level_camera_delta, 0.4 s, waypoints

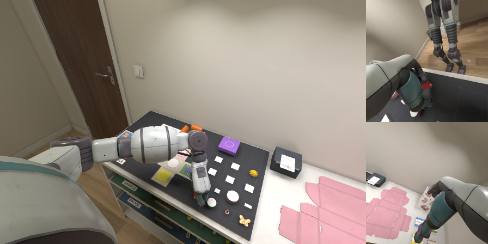R 695 188 64, 0 100 0, 63 0 77, 119, tips 21 -14 152, 30 130 154, 6 130 155. L 64 699 390, 0 100 0, -27 0 96, 10, tips 25 -34 134, 27 -76 136, 8 -54 88. Base. Head 39 37. Camera 723, 0 60 80, 100 0 0

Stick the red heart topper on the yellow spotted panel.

R500500500t500500500 L489493508500475499490t500497498i501506498m500500494 B500500500
